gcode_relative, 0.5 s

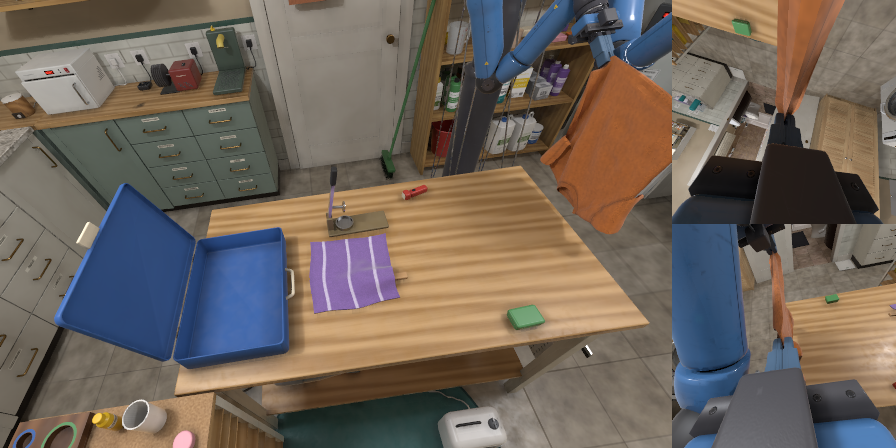R 416 4 444, 84 -1 -55, -1 -100 1, 3. L 698 5 448, 64 -17 -75, 6 98 -17, 3. Base. Camera 1177 -784 837, -66 2 -75, 13 99 -8

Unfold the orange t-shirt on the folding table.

T1 G91 G1 X0.0 Y0.0 Z0.0 A0.0 B0.0 C0.0 S1.1
T2 G91 G1 X0.0 Y0.0 Z0.0 A0.0 B0.0 C0.0 S1.2
